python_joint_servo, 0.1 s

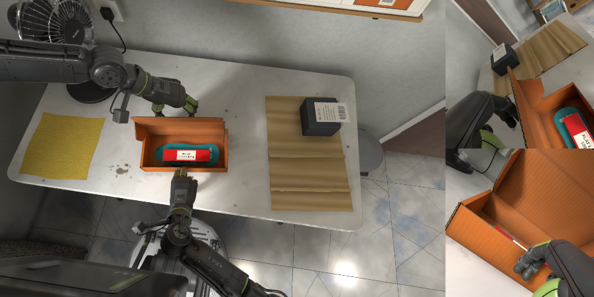R joints -7 25 -58 120 -43 -63 66, 317 -41 32, 34 6 -94, 93 11 35, 51, tips 15 13 124, 24 81 125, 6 79 126, -10 41 66, -22 39 60. L joints 103 22 -118 94 112 -31 -17, 472 -21 217, 0 1 -100, -24 97 1, 62, tips 14 -9 124, 23 -86 125, 6 -86 126, -10 -40 66, -21 -40 60. Torso joints 452. Base. Camera 173 -187 809, 35 4 -94, 14 -99 1
right.servo_j([-0.125, 0.437, -1.018, 2.086, -0.754, -1.098, 1.150])
right.gripper.move(0.051)
right.move_thumb(0.015, 0.013, 0.124)
right.move_index(0.024, 0.081, 0.125)
right.move_middle(0.006, 0.079, 0.126)
right.move_ring(-0.010, 0.041, 0.066)
right.move_little(-0.022, 0.039, 0.060)
left.servo_j([1.791, 0.386, -2.059, 1.640, 1.947, -0.542, -0.290])
left.gripper.move(0.062)
left.move_thumb(0.014, -0.009, 0.124)
left.move_index(0.023, -0.086, 0.125)
left.move_middle(0.006, -0.086, 0.126)
left.move_ring(-0.010, -0.040, 0.066)
left.move_little(-0.021, -0.040, 0.060)
torso.move(0.452)
base.move(0.000, 0.000, 0.000)

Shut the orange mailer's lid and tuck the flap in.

right.servo_j([-0.123, 0.436, -1.016, 2.082, -0.752, -1.095, 1.151])
right.gripper.move(0.053)
right.move_thumb(0.016, 0.013, 0.124)
right.move_middle(0.007, 0.080, 0.126)
right.move_ring(-0.010, 0.040, 0.065)
right.move_little(-0.021, 0.039, 0.060)
left.servo_j([1.815, 0.369, -2.144, 1.730, 1.854, -0.439, -0.160])
left.gripper.move(0.063)
left.move_thumb(0.015, -0.008, 0.124)
left.move_index(0.024, -0.086, 0.125)
left.move_middle(0.006, -0.087, 0.126)
left.move_little(-0.021, -0.040, 0.059)
torso.move(0.453)
